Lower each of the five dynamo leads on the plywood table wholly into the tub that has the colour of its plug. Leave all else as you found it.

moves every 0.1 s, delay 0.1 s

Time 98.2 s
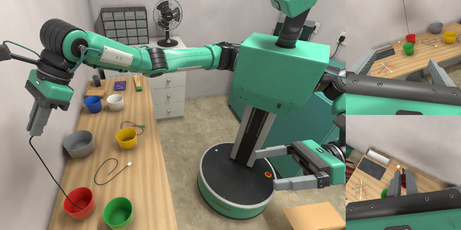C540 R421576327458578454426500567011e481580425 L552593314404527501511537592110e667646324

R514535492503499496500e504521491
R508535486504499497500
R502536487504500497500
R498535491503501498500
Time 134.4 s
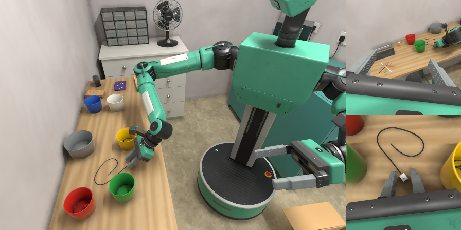C540 R452668371433571476467500594029e466615473 L552593314404527501511537592110e667646324

R501499501500500500471
R501499501
hold
hold
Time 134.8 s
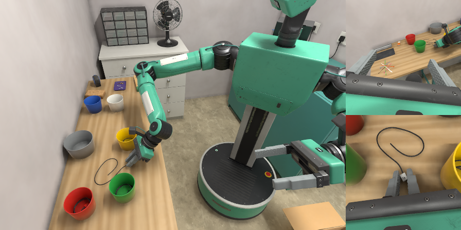C540 R452669371433571476467500594015e466615473 L552593314404527501511537592110e667646324

hold
hold
R498488500
R493475499
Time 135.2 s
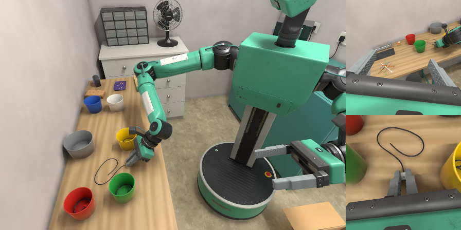C540 R452669371433571476467500594011e466615473 L552593314404527501511537592110e667646324

R488462498500498501500
R483455497499495501500
R480451497499494501500e496478510
R478451497499494501500
